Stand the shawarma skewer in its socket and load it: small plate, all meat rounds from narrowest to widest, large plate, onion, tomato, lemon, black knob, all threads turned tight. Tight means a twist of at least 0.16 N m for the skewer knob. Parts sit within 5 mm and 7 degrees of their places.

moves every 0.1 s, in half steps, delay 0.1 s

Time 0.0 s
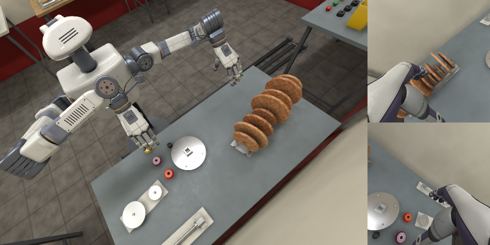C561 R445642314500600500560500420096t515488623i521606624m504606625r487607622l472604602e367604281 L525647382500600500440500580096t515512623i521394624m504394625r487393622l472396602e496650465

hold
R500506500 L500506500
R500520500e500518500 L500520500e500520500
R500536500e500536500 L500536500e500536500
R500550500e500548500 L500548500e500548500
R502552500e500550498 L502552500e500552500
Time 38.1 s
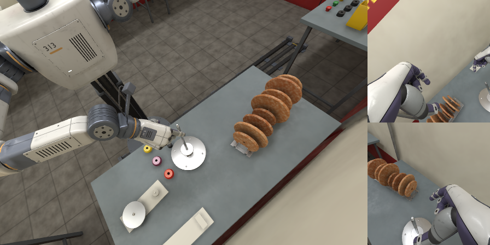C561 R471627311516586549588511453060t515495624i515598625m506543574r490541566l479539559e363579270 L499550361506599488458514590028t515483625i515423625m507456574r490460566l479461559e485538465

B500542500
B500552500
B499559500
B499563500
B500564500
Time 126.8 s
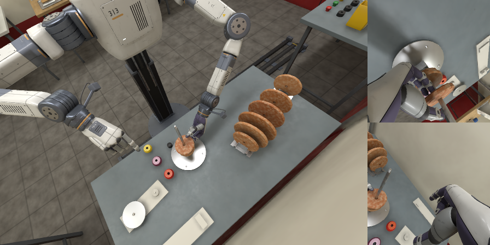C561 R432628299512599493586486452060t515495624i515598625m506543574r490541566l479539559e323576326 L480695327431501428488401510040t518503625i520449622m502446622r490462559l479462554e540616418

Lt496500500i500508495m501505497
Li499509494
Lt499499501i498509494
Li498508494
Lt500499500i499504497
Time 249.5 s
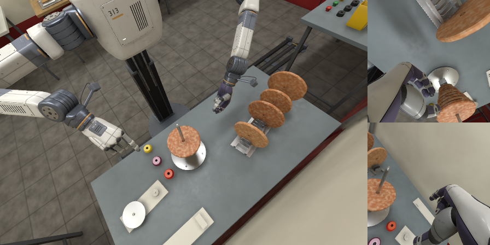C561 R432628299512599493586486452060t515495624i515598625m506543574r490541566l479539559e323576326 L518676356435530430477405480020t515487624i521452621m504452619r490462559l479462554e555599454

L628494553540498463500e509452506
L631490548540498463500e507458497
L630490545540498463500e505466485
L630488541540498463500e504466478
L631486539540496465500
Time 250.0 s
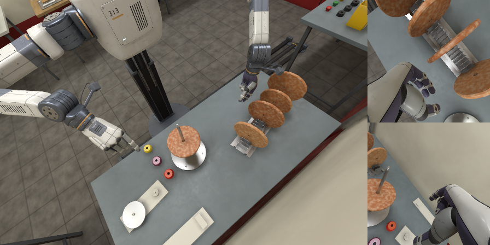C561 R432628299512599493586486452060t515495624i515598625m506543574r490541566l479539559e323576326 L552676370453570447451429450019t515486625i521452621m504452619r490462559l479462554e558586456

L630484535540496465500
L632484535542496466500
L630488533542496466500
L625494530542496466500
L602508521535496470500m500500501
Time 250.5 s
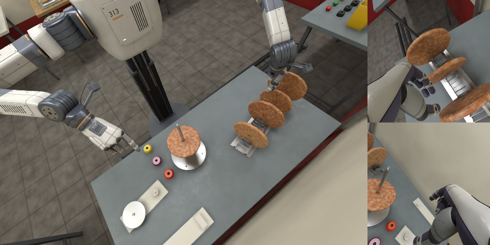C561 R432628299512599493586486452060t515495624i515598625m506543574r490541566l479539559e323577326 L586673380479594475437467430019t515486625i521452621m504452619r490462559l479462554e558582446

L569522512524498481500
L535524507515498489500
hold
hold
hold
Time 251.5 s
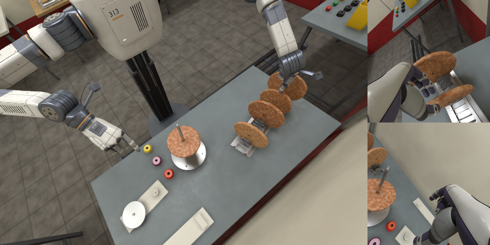C561 R432628299512599493586486452060t515495624i515598625m506543574r490541566l479539559e323577326 L599677383491599490435487425019t515486625i521452621m504452620r490462559l479462554e556585435

L498534500
L498544500
L500540500
L500538500
L500534502
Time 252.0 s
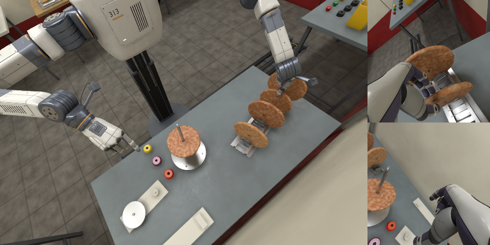C561 R432628299512599493586486452060t515495624i515598625m506543574r490541566l479539559e323577326 L599685383491599490435487425019t515486625i521452621m504452620r490462559l479462554e555590432

L500522500
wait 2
L500500500
hold
Lt500479500i499507495m501510491
Li499509494
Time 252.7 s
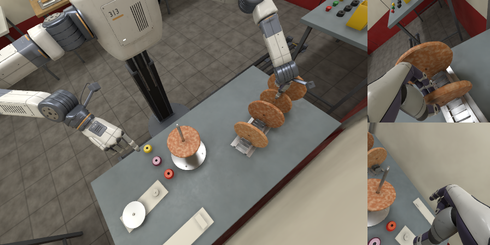C561 R432628299512599493586486452060t515495624i515598625m506543574r490541566l479539559e323577326 L599689383491599490435487425019t515486625i521452621m504452620r490462559l479462554e554593430

Lt500478499i499508494m501509492
Lt499475497i499511491m500512489
Lt497472495i497515489m500513488
Lt496467493
Lt497461489i498514491m500514487
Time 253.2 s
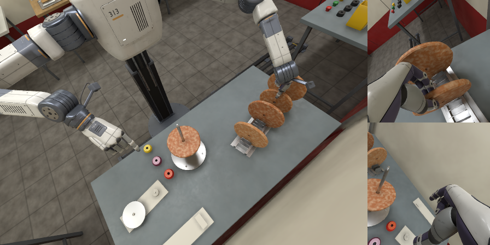C561 R432628299512599493586486452060t515495624i515598625m506543574r490541566l479539559e323577326 L599689383491599490435487425008t514478627i521455618m505455617r490462559l479462554e554593430

Lt497458487
Lt497458486
hold
hold
L500484500
L500462500
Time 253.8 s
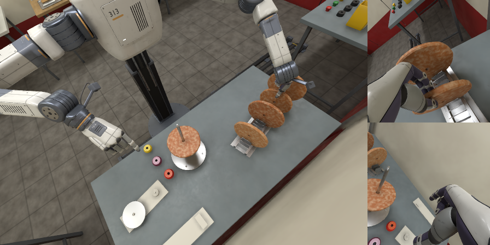C561 R432628299512599493586486452060t515495624i515598625m506543574r490541566l479539559e323577326 L599689383491599490435487425008t512476627i521454619m505453617r490462559l479462554e553593430

L500436500e512454521
L498418500
L498396500
L500380500
L502370500
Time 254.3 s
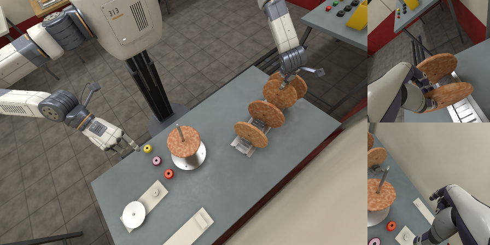C561 R432628299512599493586486452060t515495624i515598625m506543574r490541566l479539559e323576326 L599669383492599490435487425008t511476627i521454619m505452617r490462559l479462554e556582436

L500366500
L496366499
L485374493498500502500
L449412479485502511500e498458528
L410450463473502523500
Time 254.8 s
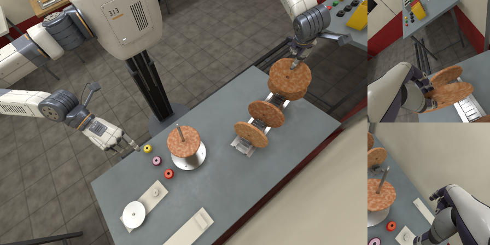C561 R432628299512599493586486452060t515495624i515598625m506543574r490541566l479539559e323576326 L597637382491599488435485425008t511476627i521454619m505452617r490462559l479462554e557568444

L387480456467502532500
L381490453464502533500
L381498455463502533500
L381500455462502535500
L380502457460502535500e501518533
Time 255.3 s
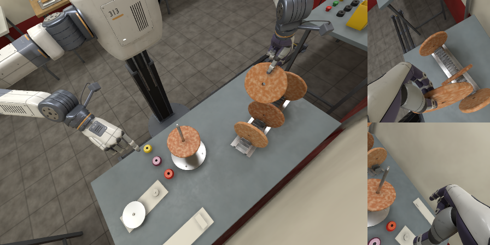C561 R432628299512599493586486452060t515495624i515598625m506543574r490541566l479539559e323577326 L567632370466585461443448437008t511476627i521454619m505452617r490462559l479462554e558566453

L378502456460502537500e501518527
L378502456459500539500
L379504454457500538500
L379506454457502540500
L377508454457502540500
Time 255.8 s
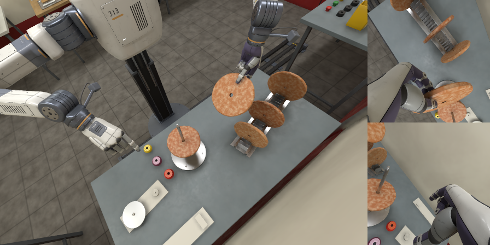C561 R432628299512599493586486452060t515495624i515598625m506543574r490541566l479539559e323576326 L535632358443553437464415461008t511476627i521454619m505452617r490462559l479462554e558572460

L378512450457502540500e501544496
L378514448455500540500e500546482
L379518444457500540500
L382522439460500537500
L393528435467500530500
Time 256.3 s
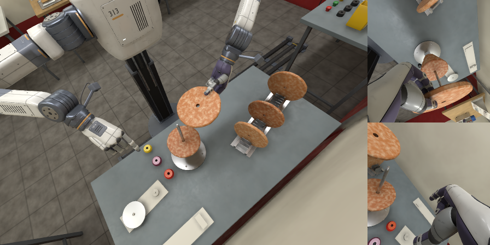C561 R432628299512599493586486452060t515495624i515598625m506543574r490541566l479539559e323577326 L503633345432506427496400495008t511476627i521454619m505452617r490462559l479462554e558583456

L407534436477500522500
L431530449487500514500
L455524462e489518445
L477514481
L491504492
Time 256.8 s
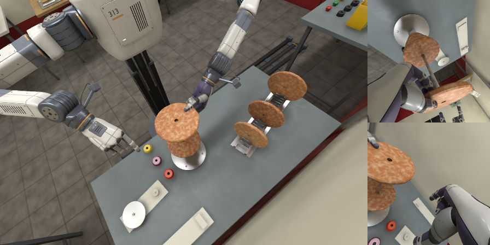C561 R432628299512599493586486452060t515495624i515598625m506543574r490541566l479539559e323577326 L485640332432487428509401509008t511476627i521454619m505452617r490462559l479462554e555596439

hold
hold
hold
hold
L500498502504500501500
L502498502508500502500
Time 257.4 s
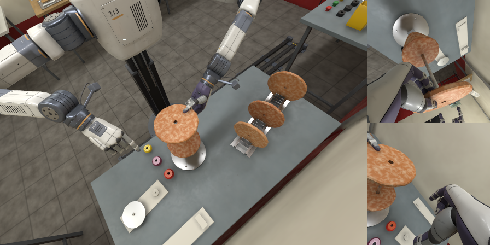C561 R432628299512599493586486452060t515495624i515598625m506543574r490541566l479539559e323577326 L484640331432488428509401509008t511476627i521454619m505452617r490462559l479462554e555595437

L502498502508500502500
L502500500506500501500
L500506502
L498510502
L498512500
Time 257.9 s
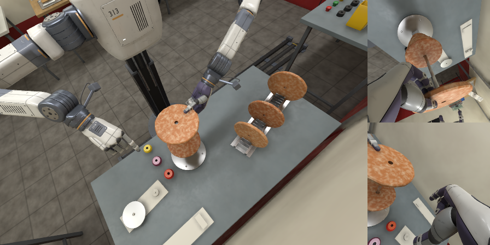C561 R432628299512599493586486452060t515495624i515598625m506543574r490541566l479539559e323577326 L485641332432492427509400503008t511476627i521454619m505452617r490462559l479462554e555593437

L500510500
L500510500
L500510500
L498510500
L498510502
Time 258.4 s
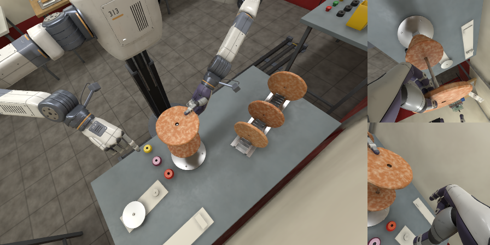C561 R432628299512599493586486452060t515495624i515598625m506543574r490541566l479539559e323577326 L485644331432492427509400503008t511476627i521454619m505452617r490462559l479462554e554596436

L498510502
L500510500
L500506500
hold
hold
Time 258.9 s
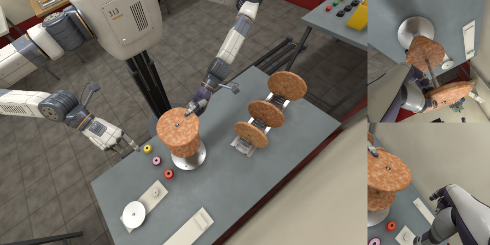C561 R432628299512599493586486452060t515495624i515598625m506543574r490541566l479539559e323577326 L485647331432492427509400503008t511476627i521454619m505452617r490462559l479462554e554598436

L500528500
L500560500
L500590502
L500594500
L500584502
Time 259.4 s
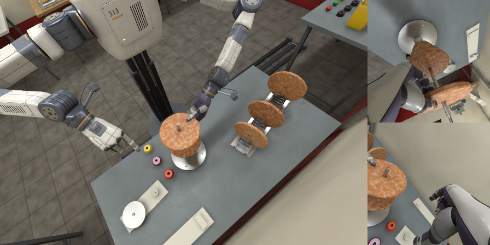C561 R432628299512599493586486452060t515495624i515598625m506543574r490541566l479539559e323577326 L485660331432492427509400503008t511476627i521454619m505452617r490462559l479462554e551606437

L500556502
L500528502
hold
hold
hold
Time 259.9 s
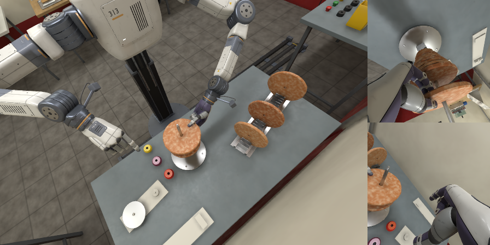C561 R432628299512599493586486452060t515495624i515598625m506543574r490541566l479539559e323577326 L485671332432491427509400503008t511476627i521454619m505452617r490462559l479462554e547617438

hold
Lt503517498i499500502m499500504
Lt508523497i499502501m499502503
Lt512523497m499502503
Lt508512497i499500501m499500502
L498502500502500500500t498504499i500498502m500498501
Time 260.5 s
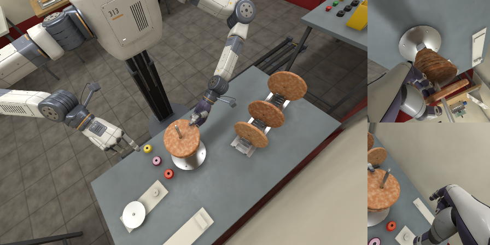C561 R432628299512599493586486452060t515495624i515598625m506543574r490541566l479539559e323577326 L485670332432491427509400503026t518495625i520455621m504453621r490462559l479462554e547616438

Lt492502500i501496502m501497500
L500500500t492501500i502496501m502497498
Li503497500m502497498
Li502498499m501499497
Li501500498m500502497
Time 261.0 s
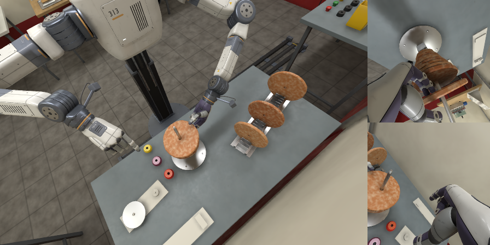C561 R432628299512599493586486452060t515495624i515598625m506543574r490541566l479539559e323577326 L485670332432492427510400502035t513499624i522450623m505449620r490462559l479462554e547616438

Li499504496m499506497
Li497508496m499508499
Li497510497m499509499
Lm500509499
L505502505i500508498m501509498
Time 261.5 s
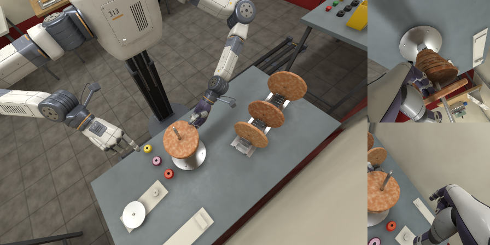C561 R432628299512599493586486452060t515495624i515598625m506543574r490541566l479539559e323577326 L485671332432492427509400502031t513499623i520454619m504452620r490462559l479462554e547616438

L512510513i501504500
L516516520i501500501m502506495
L518520522i502493503m501498498
L521514525i501493502m500491501
L529508528i500495501m500490501
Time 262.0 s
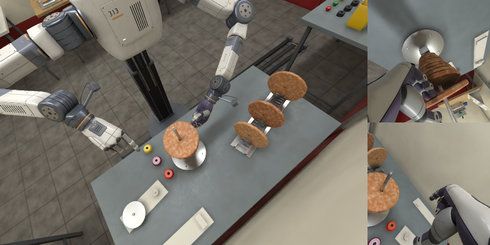C561 R432628299513599493586486452060t515495624i515598625m506543574r490541566l479539559e323577326 L488674335432492427509400503027t513499623i521456621m505458618r490462559l479462554e546619442

L544496536506500493500t500499501i498499499m500495501
L562488544514498482500t501493501i499500500m500500501
L583486535523496468500t502490501m500502501
L596492520533494460500t502490500e540388476
L602494501538494455500t501493500e527398457
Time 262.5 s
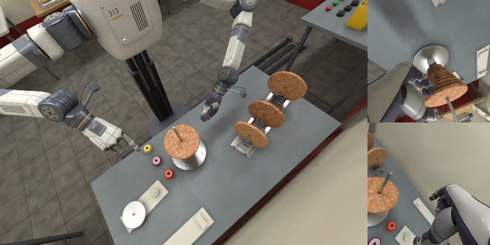C561 R432628299513599493586486452060t515495624i515598625m506543574r490541566l479539559e323577326 L501673344433506426498400494027t513494625i520452622m504451620r490462559l479462554e552608449

L602494491541492451500t501495500
L597494485543492452500
L595492483543492452500
L588492481544494454500
L584490479544494454500
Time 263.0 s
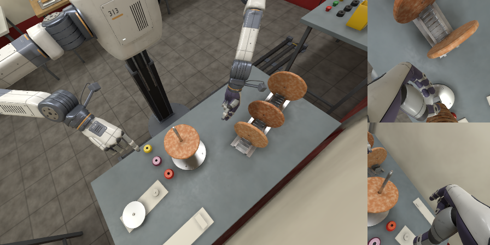C561 R432628299512599493586486452060t515495624i515598625m506543574r490541566l479539559e323576326 L527674342450556433460417460019t515486625i520452622m504452620r490462559l479462554e556588436

L578488479546494454500
L571488482546494456500
L562492484545494458500
L552496486543496460500
L535506489538498465500
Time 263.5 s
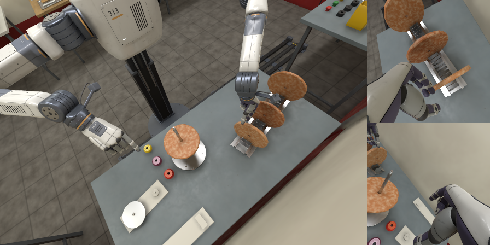C561 R432628299512599493586486452060t515495624i515598625m506543574r490541566l479539559e323576326 L549672339482590460438459433019t515486625i520452622m504452620r490462559l479462554e548581414

L520516490530498474500
L507516495517500485500
L500508498507500493500
hold
hold
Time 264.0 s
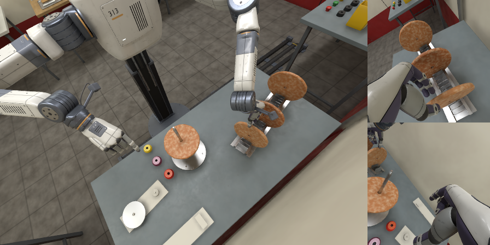C561 R432628299512599493586486452060t515495624i515598625m506543574r490541566l479539559e323576326 L555674338502598481434487426019t515486625i520452622m504452620r490462559l479462554e539583400

hold
hold
hold
L498502498
hold
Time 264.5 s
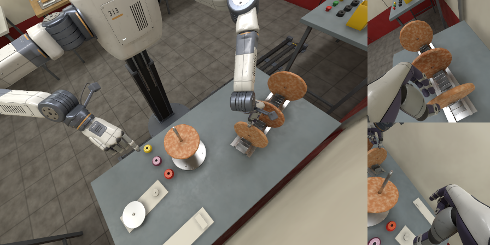C561 R432628299512599493586486452060t515495624i515598625m506543574r490541566l479539559e323576326 L555675338502598481434487426019t515486625i520452622m504452620r490462559l479462554e539584400

hold
hold
L502516498
L502534498
L502542498
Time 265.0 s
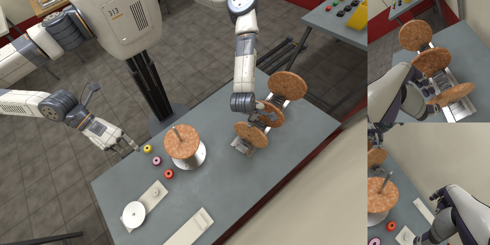C561 R432628299512599493586486452060t515495624i515598625m506543574r490541566l479539559e323576326 L555677338502598481434487426019t515486625i520452622m504452620r490462559l479462554e538584399

L505538497
L505540497
L505536497
L503522496
hold
